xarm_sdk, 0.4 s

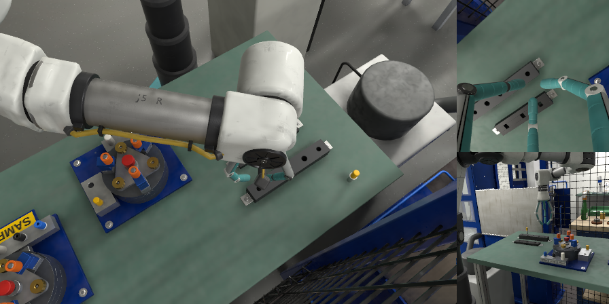R 521 -376 128, 2 -1 -100, -100 4 -2, 27, tips 0 -20 199, 17 10 199, -17 10 199. Base. Camera 593 -598 742, -21 35 -91, 86 51 -1
arm.set_servo_cartesian([521.2, -375.9, 127.8, -178.8, -0.6, -92.5])
arm.set_gripper_position(130)
arm.move_thumb(0.0, -20.0, 199.2)
arm.move_index(17.0, 10.1, 199.3)
arm.move_middle(-16.8, 10.0, 199.4)
base.move(0.0, 0.0, 0.0)

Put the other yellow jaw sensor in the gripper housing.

arm.set_servo_cartesian([616.4, -303.8, 114.2, -177.0, 0.4, -105.6])
arm.move_thumb(0.0, -20.1, 199.1)
arm.move_index(17.1, 10.2, 199.2)
arm.move_middle(-16.4, 9.7, 199.3)
